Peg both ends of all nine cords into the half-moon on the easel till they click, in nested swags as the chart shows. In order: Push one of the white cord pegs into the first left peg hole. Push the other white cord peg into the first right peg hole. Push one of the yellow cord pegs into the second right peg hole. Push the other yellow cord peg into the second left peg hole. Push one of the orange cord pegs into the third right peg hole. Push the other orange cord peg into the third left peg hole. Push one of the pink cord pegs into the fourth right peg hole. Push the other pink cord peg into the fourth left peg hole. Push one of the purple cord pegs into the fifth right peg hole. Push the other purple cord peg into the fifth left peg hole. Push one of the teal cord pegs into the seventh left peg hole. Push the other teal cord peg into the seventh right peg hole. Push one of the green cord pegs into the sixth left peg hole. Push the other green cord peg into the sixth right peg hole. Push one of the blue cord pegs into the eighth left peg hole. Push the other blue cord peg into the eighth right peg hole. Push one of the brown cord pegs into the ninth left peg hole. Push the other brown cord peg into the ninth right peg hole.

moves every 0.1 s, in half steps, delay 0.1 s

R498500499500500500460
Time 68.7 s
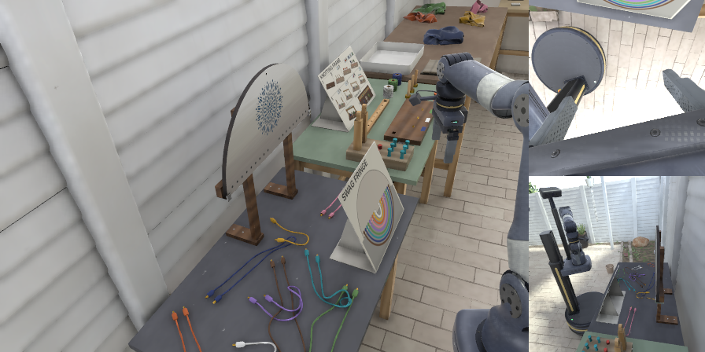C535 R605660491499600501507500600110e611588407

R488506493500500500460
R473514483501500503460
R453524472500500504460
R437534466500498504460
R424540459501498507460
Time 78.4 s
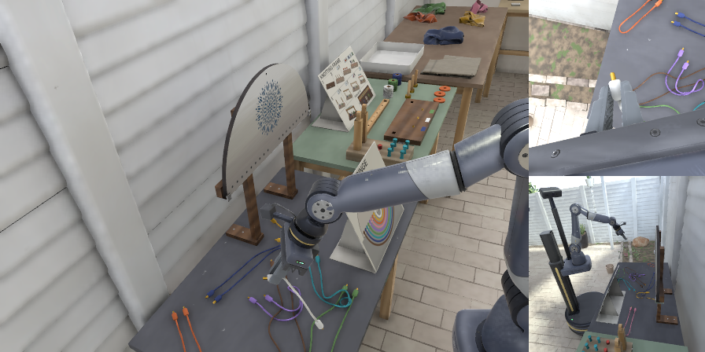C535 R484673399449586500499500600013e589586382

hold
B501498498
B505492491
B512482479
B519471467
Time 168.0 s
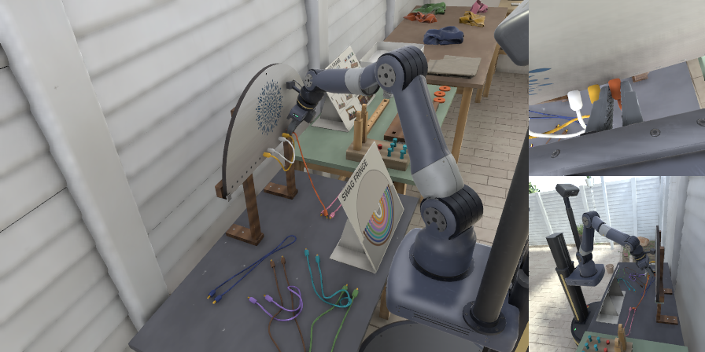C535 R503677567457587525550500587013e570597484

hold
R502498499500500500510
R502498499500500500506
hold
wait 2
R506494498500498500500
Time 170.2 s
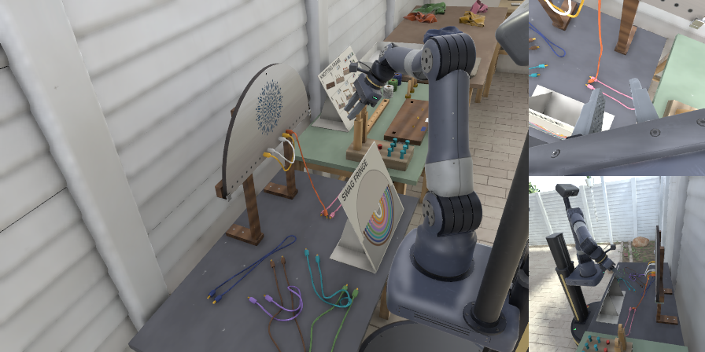C535 R555666564445582512486477596034e593589476

R492598486506466488500
R465590479506464488500
R443580471506464488500
R434568469504466486500
R427562466504466486500
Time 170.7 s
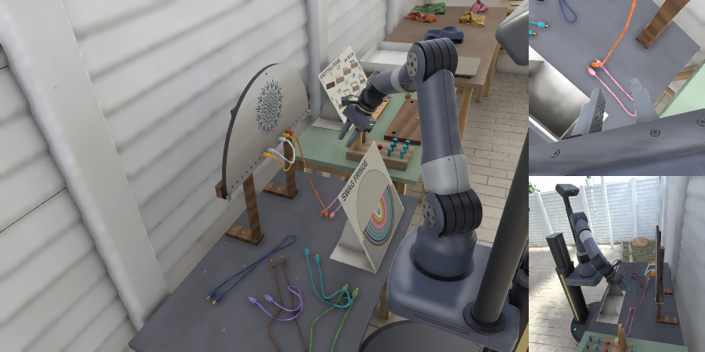C535 R547691560452588499453475585034e589595488

R424562466506466488500
R422562467506466488500
R422562467506468488500
R424564469504468489500
R429566470505470491500
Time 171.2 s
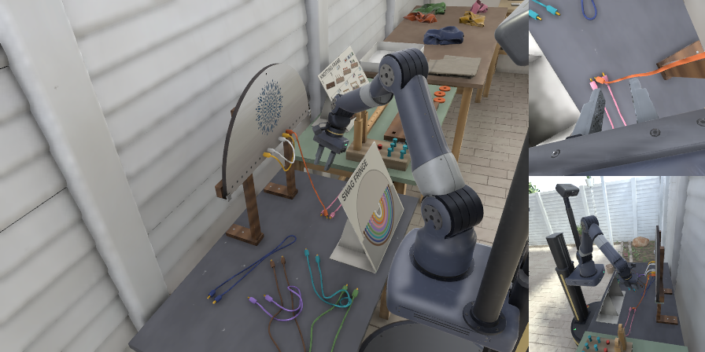C535 R526709551466593490426480564034e574602495

R444564475504474492500
R459558481503480495500
R477546490503486497500
R491532495503492497500
R500516497502496499500
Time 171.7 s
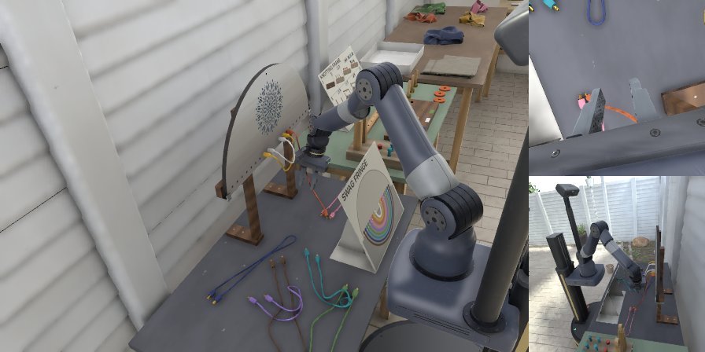C535 R514725546474596487414483547034e561612500

hold
R502498499
hold
hold
hold
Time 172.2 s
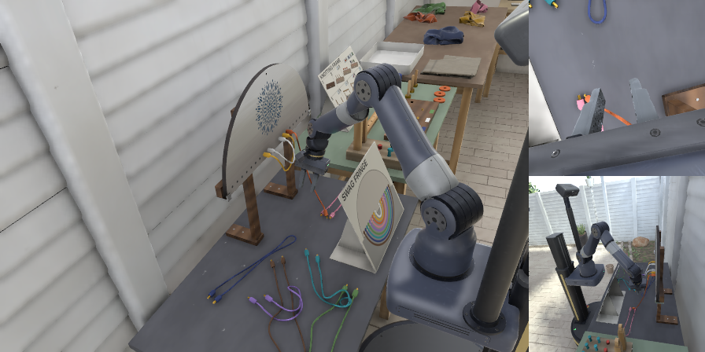C535 R513726546475596487413483546034e560613500

hold
hold
hold
hold
R508502491505500496488
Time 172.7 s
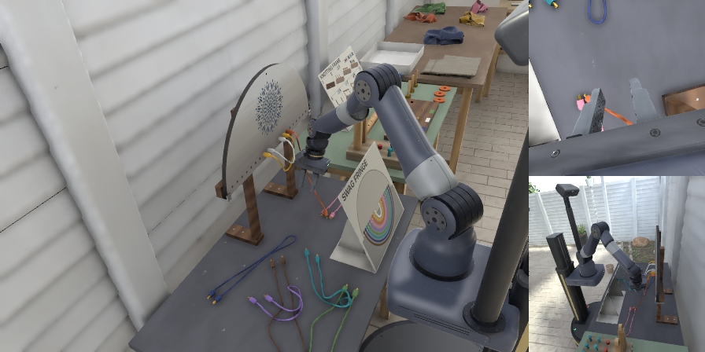C535 R513726546474596487413483546034e560613500

R517506483511500491500
R527510473517498483500
R534514465522498480500
R536520458525498477500
R537528457527498476500
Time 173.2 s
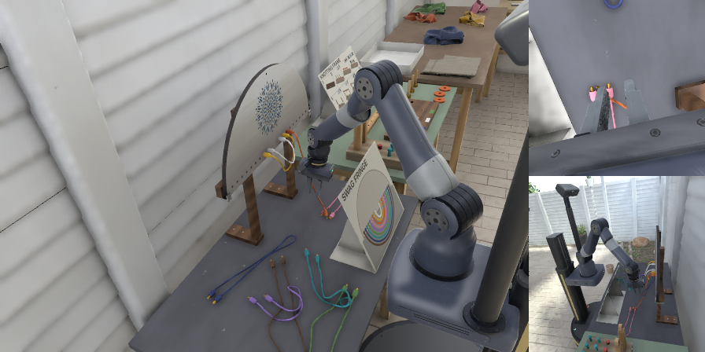C535 R519729540487599500411489544022e559608494

R526542462527496476500
R510550474528496477500
R492552493530496476500
R477542513529496479500
R471528528531498481500
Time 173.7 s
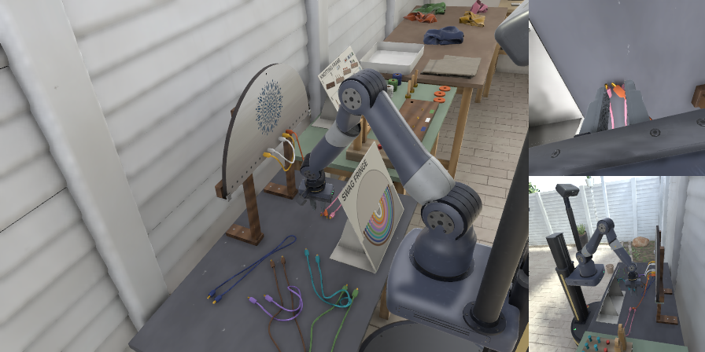C535 R522742533510596526408499539022e549611489

R471516534532498479500
R472508535531498478500
R472504535529500479500
R474500534526500484500
R475500533518500488500
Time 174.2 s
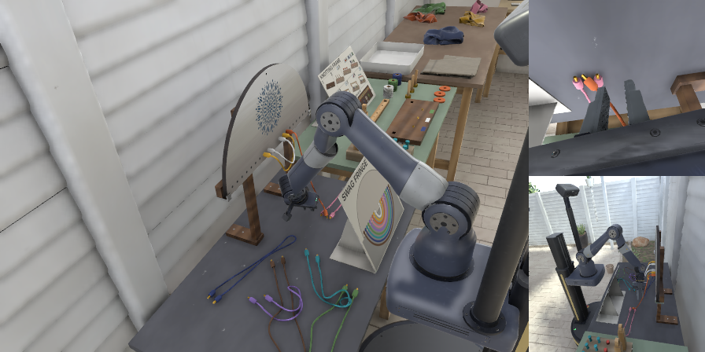C535 R514746542527582551408507538022e534624487

R477500529
R482502522
R490500513
hold
hold
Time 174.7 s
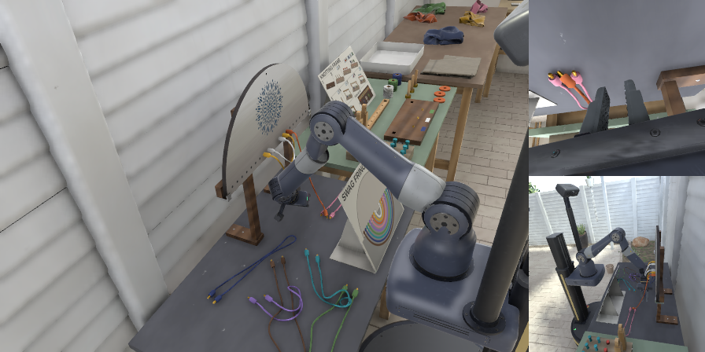C535 R509746548531578555408508539022e530631488

hold
R519502495502498499500
R537506491500494497500
R544506491493486495500
R541506493487478493500
R537504496481474495500
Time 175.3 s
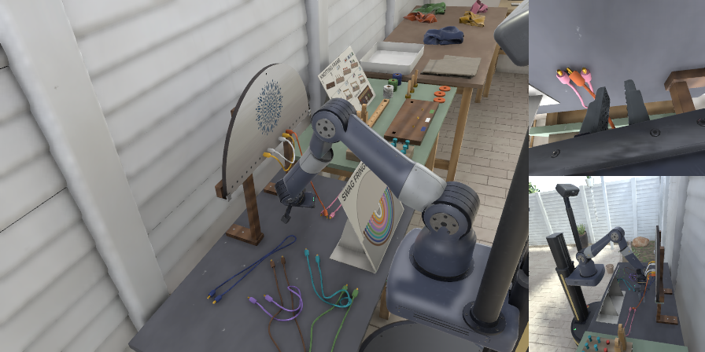C535 R515747547529578556406511534022e532628489

R533500497474474500500
R526496497471476503500
R523496497469478507500
R522498498468480508500
R520496499469480509500
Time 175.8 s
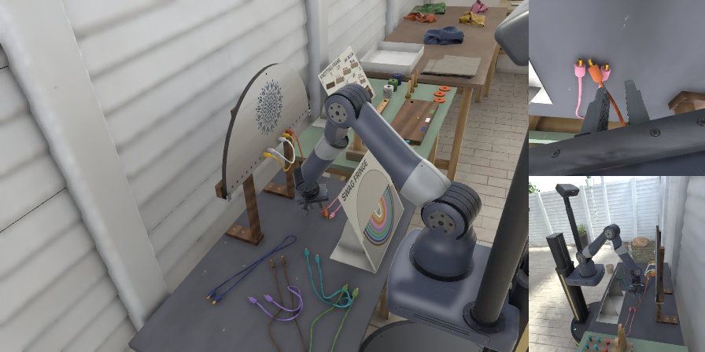C535 R523748546517589542401515508022e542621493

R519498498469480509500
R522496498470480511500
R522496498475480510500
R520496499479482509500
R513498500485488507500
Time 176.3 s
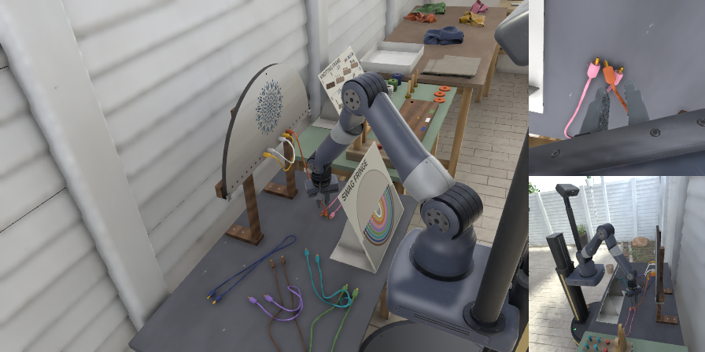C535 R528747546502598518401505486022e553617500

R510498500491492505500
R506498498496494501500
hold
R500500500
hold
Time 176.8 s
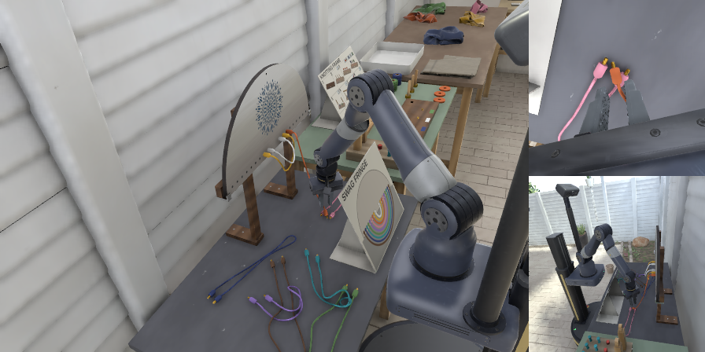C535 R530747546498599510402500479022e556617502

hold
R503510500
R503524500500502500500
R503534503
R501538504
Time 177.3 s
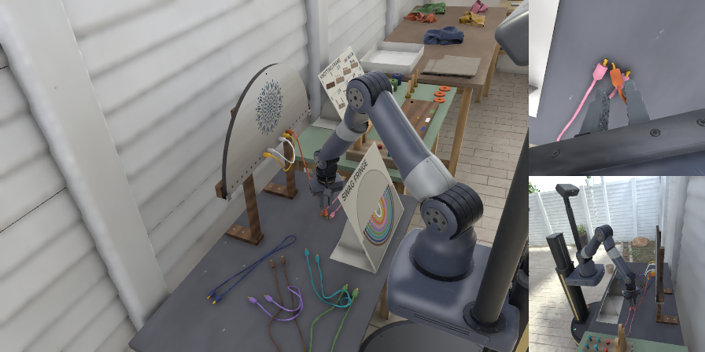C535 R531750546498600510402500480022e555620504

R501534504
R500526503500500500500
R500514500
R500506500
R500506500500500500478
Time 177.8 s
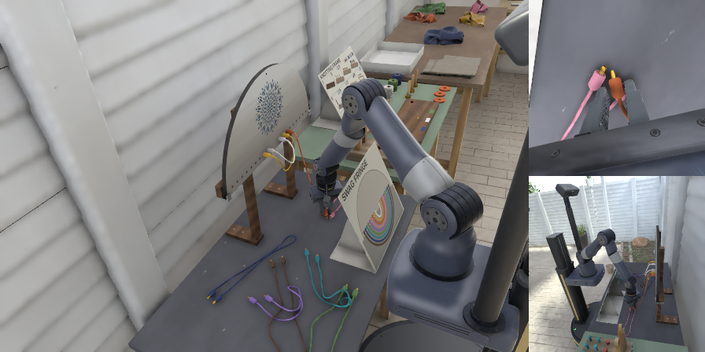C535 R530757547498600510402500480022e553625507

hold
hold
hold
R504498499
R504484499
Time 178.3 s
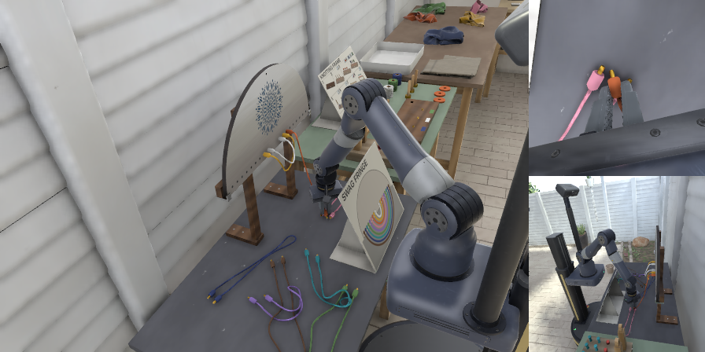C535 R530757547498600510402500480014e553625507

R502458499
R500434500
R502436499
R502456499
R502476499
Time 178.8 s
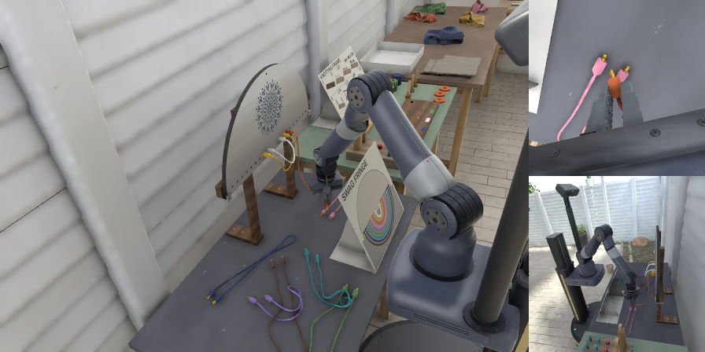C535 R530746547498600510402500480014e557617502

hold
hold
hold
hold
hold
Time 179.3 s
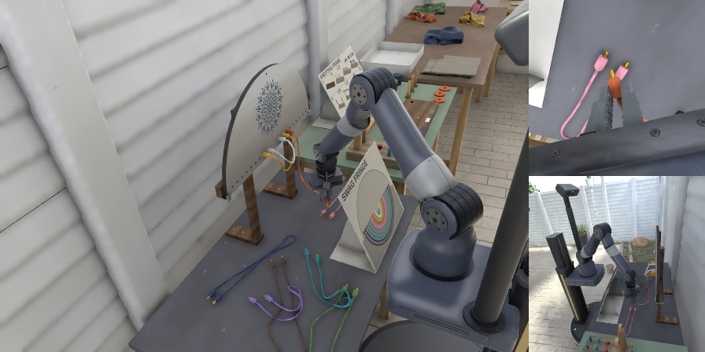C535 R531743547498600509402500480014e558615501

hold
hold
hold
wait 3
R493490495500508503500
R486480488500514503500
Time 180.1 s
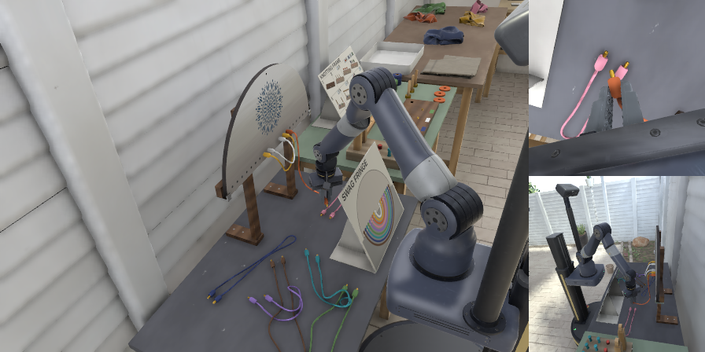C535 R530743547498600509402500480014e558615501

R481470482499522506500
R478466479499528508500
R475462479499532508500
R474462477499534508500
R474460477498534507500
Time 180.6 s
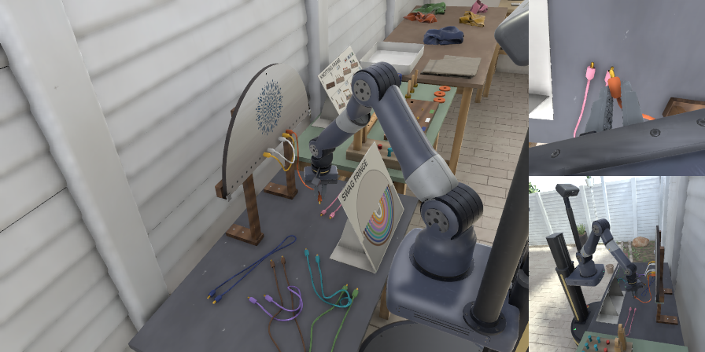C535 R524734543494599510400493505014e558610495

R477460478496534508500
R482460478496536508500
R485460478496536508500
R485460478498536507500
R488460479498536507500
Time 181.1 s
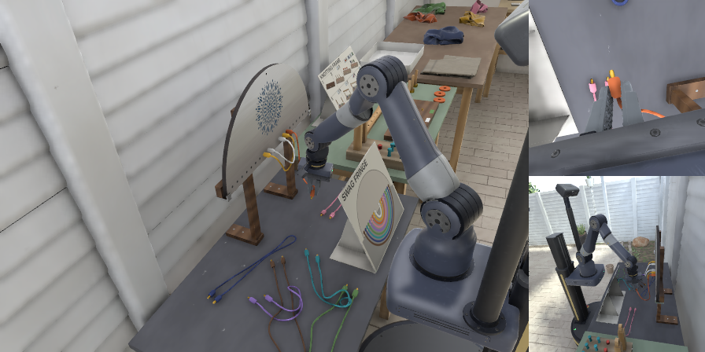C535 R518723537490599510409487538014e560603487

R491460479496534508500
R489462480496534508500
R489462480495536507500
R488462479495536507500
R488462479496534508500
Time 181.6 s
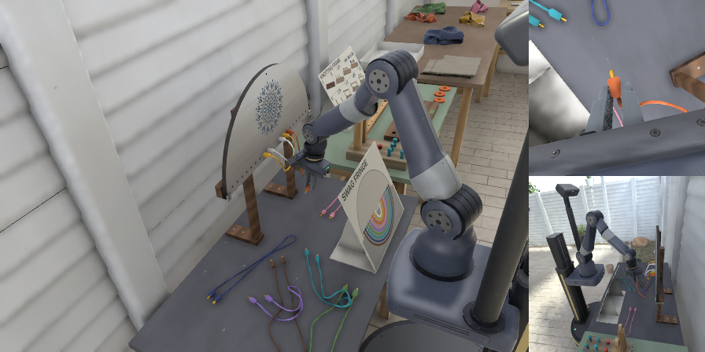C535 R515713531487599511428483567014e563597479

R489464480496534508500
R489464483496534508500
R486462483496534508500
R483462483496536511500
R485462484496534511500
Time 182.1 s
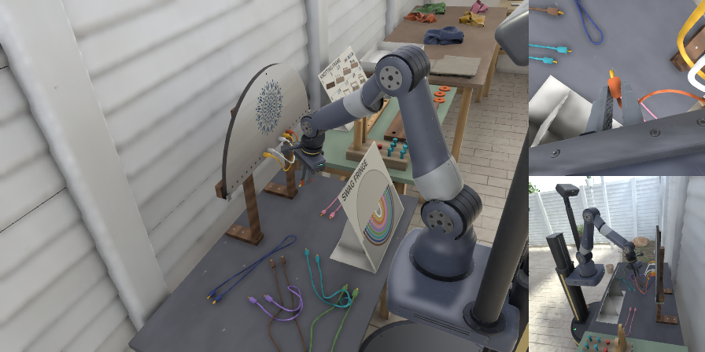C535 R511703526482598512455481587014e567593472

R483462485496534511500
R482462487496534511500
R480462488496534514500
R478462489496534514500
R477462490497532515500
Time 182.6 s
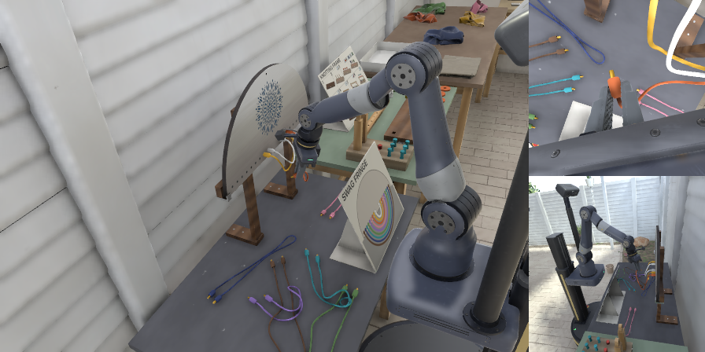C535 R505692522476596515488481598014e571589466

R474462490495532517500
R474462490495532517500
R471464493495530517500
R468464495494530518500
R463466499493530521500
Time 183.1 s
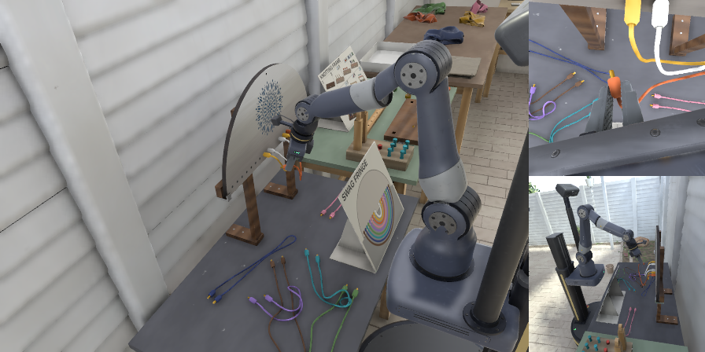C535 R497682520467592520521486597014e574587461

R458474505493530521500
R455482508493528521500
R460494511495524517500
R472502513497518512500
R480504511496510508500
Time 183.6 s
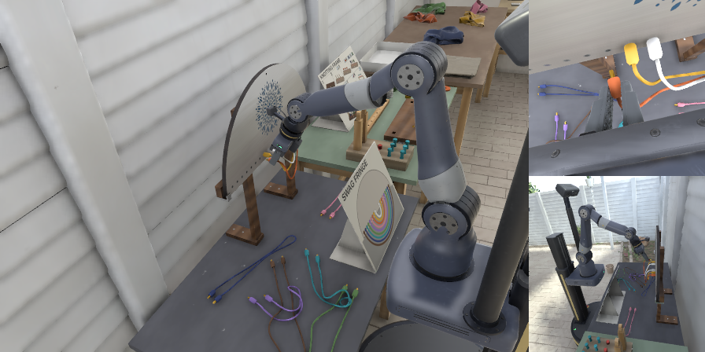C535 R486677522457587525546497589014e572588461

R488502507498506507500
hold
hold
hold
hold
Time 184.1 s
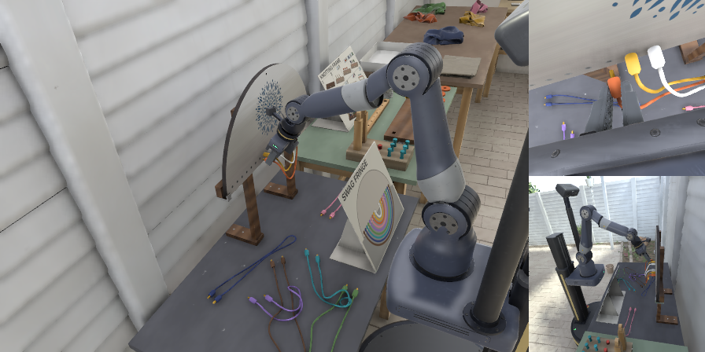C535 R484678523455585526550500587014e570589462

hold
R501500502
R497500503
R495500504
R493498503
R493498503
R494500505
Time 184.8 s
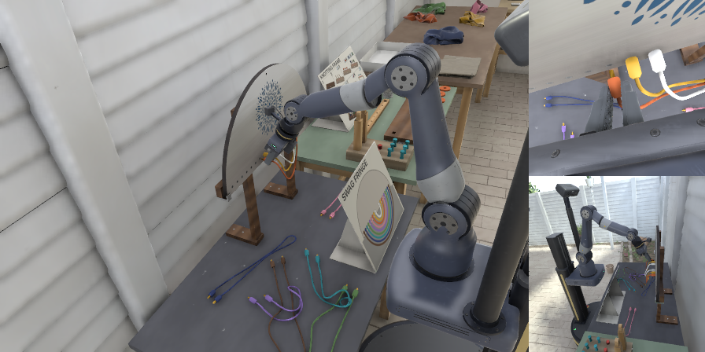C535 R483678524455585526550500587014e569589463

R495500504
R497498503
R497498503
R494498505
R492498506
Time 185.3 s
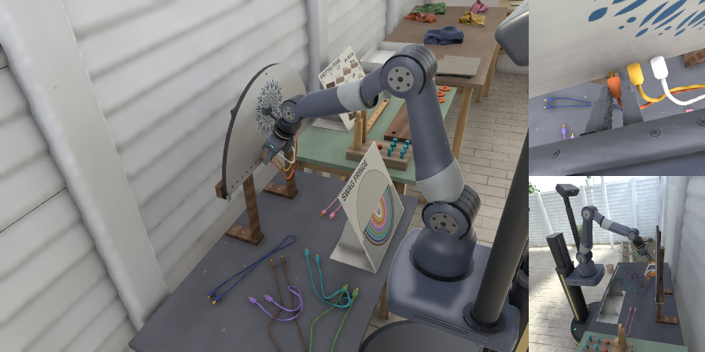C535 R481678525455586526550500587014e568590464

R491498505
R489498506
R486498508
R485498510
R483498511
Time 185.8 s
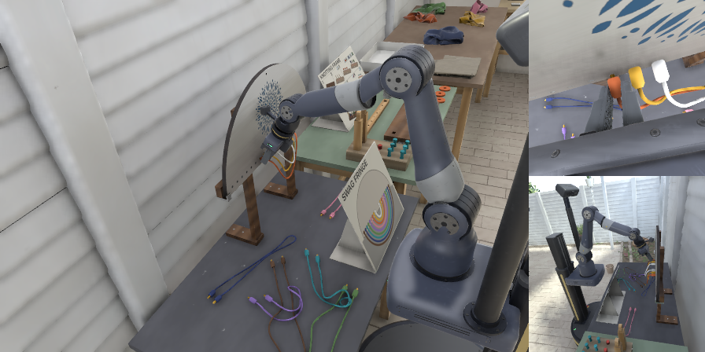C535 R480678525456586525550500587014e567591465

R482498512
R486498508
hold
R492498506
R495498504
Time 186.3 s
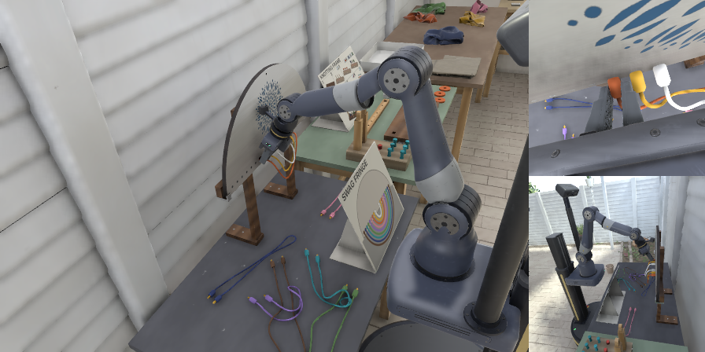C535 R479678526456586525550500587014e566591465

R498498501
R503498500
R504498499
hold
hold
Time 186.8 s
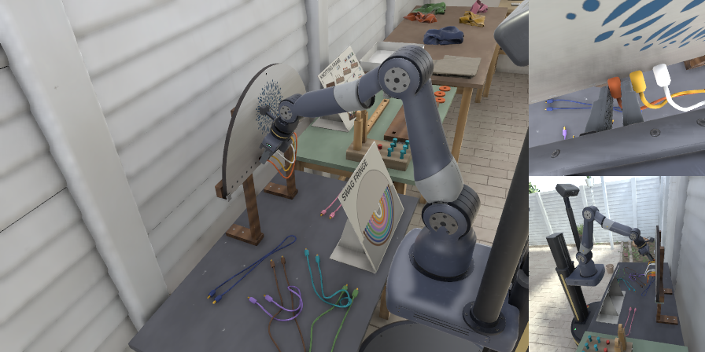C535 R479678526455585526550500587014e567591465

R503498500
R502498499500500500510
R502498499500500500505
hold
hold
hold
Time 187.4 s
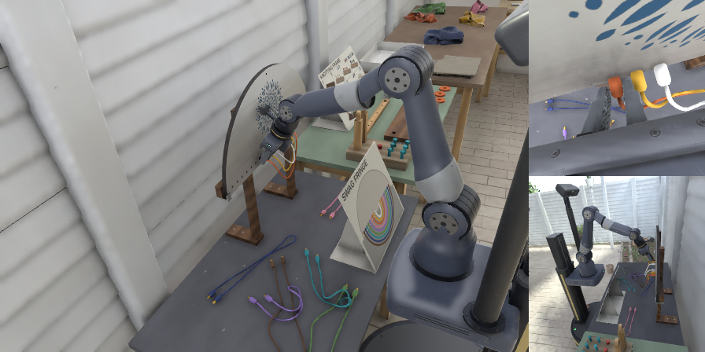C535 R480678526455585526550500587019e567591465

R506494498500498500500
R512486496502496499500
R522478492503492500500
R536476494503486500504
R561492502504476502500
R580516513504468502500
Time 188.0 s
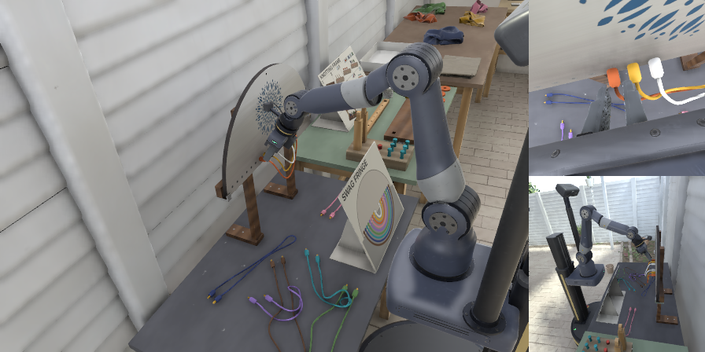C535 R484674524453585524544499590022e572588462

R579538521506466501500
R568552527504464499500
R557560529502462499500
R551562528500462497500
R543562527500464497500
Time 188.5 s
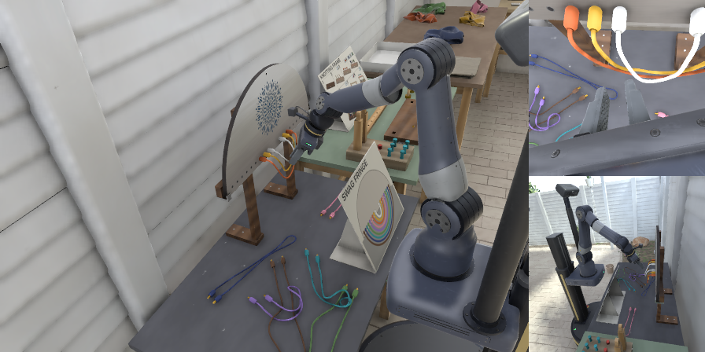C535 R503685530447584511513495599023e577588468

R540564527500464497500
R537566527499462496500
R535566528499462496500
R533564528497464497500
R534566526498464494500
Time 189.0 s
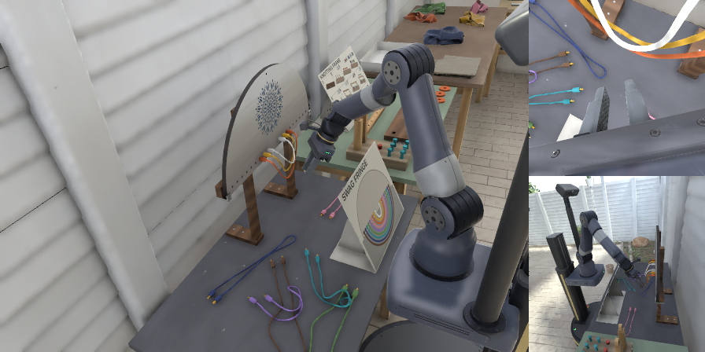C535 R514703538449586492478496598023e573597486

R533566528498464494500
R534566529499464496500
R535570531501464494500
R534572529501464494500
R532576531502464496500
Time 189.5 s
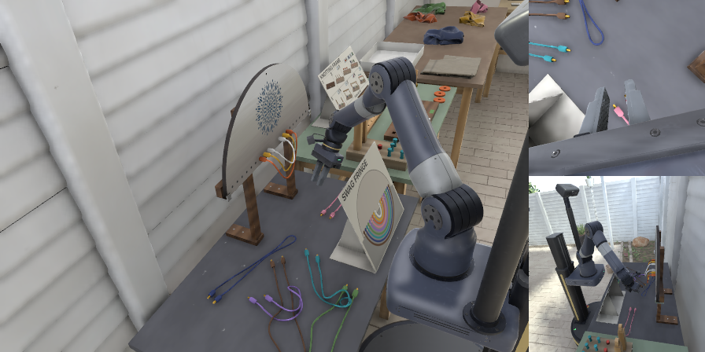C535 R523722546459588474446500584023e570612504

R531580529503466497500
R523578520503470497500
R515572509505474496500
R506552501504482499500
R500534497503490500500
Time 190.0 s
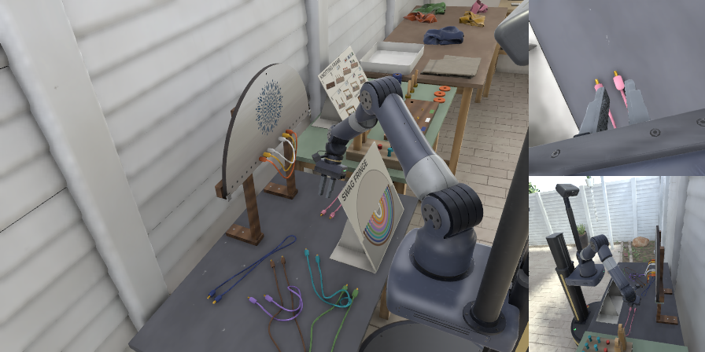C535 R530743552472589465423500564023e567630517

R500516497502496499500
hold
hold
R499510496
R498522494
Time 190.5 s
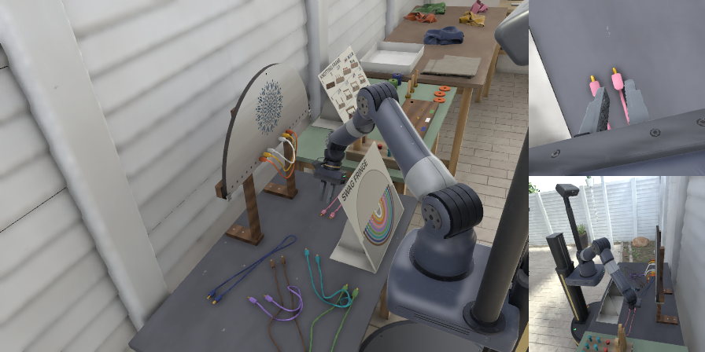C535 R530748552474590465420500560023e566634519

R497532493
R495536491501498502500
R497534490
R498526494500500500500
R499514496
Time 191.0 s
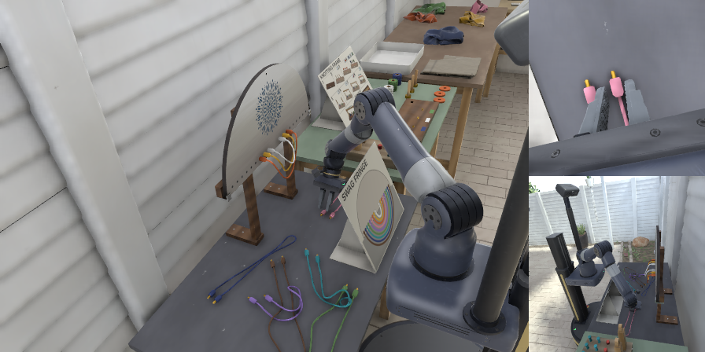C535 R529757550474590465419500559023e564638521

R499506498
hold
hold
R500498497500500500478
hold
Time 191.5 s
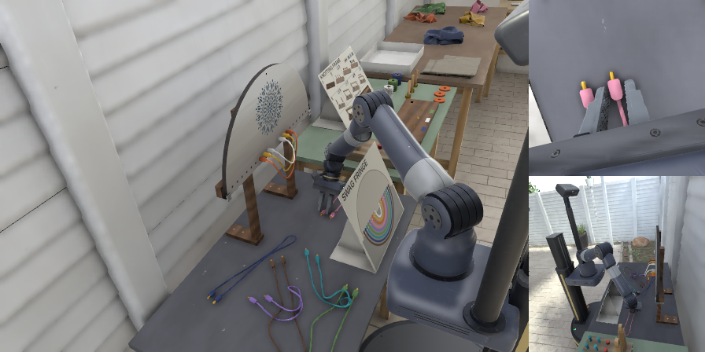C535 R529759550474590465420500559023e563640521

hold
hold
R502496499
R502484499
R502468499
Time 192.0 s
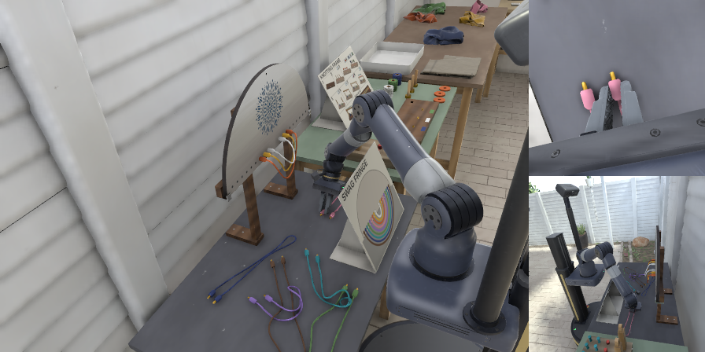C535 R529759550474590465420500559013e563640521

R502446499
R502432499
R500444500
R502466499
R502486499
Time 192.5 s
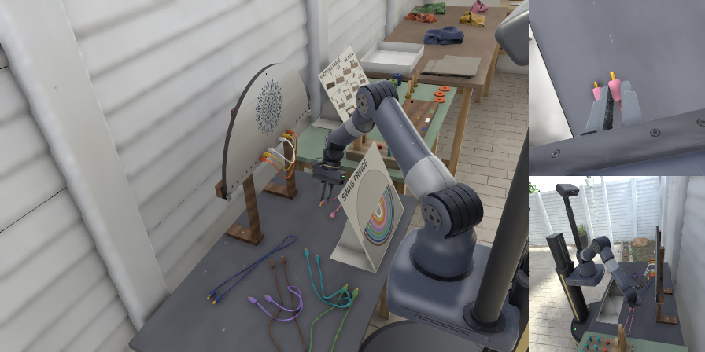C535 R529746550474590465420500559013e565631517

hold
hold
R498482501500506500500
R495466504502514499500
R493450508502522496500
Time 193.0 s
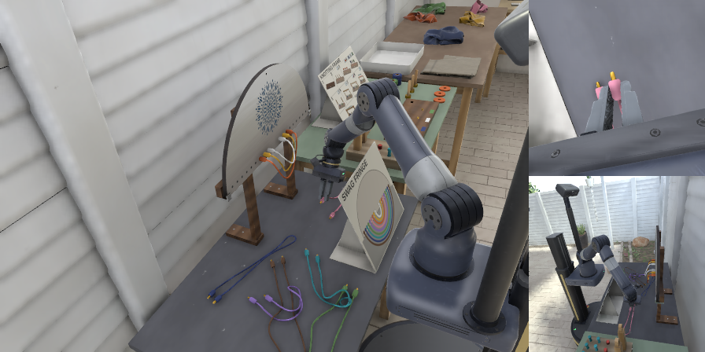C535 R529743550473590465421500561013e566629516

R492440509502528496500
R492434512502532496500
R492436512502534496500
R490436513502536496500
R492438512503536497500
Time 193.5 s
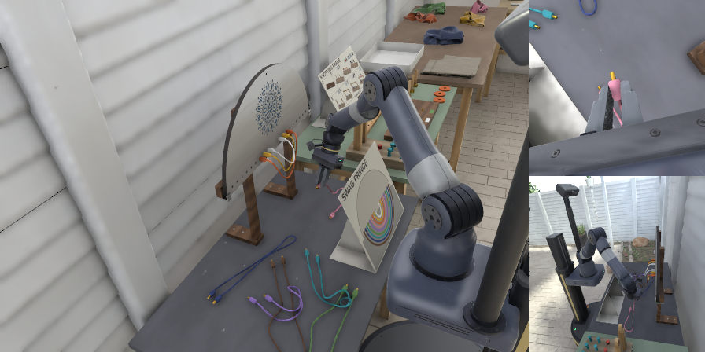C535 R526727553469591474440502580013e568617509

R492440512503536497500
R492442512503534497500
R492444512502534499500
R492442512503536500500
R490442513503536500500
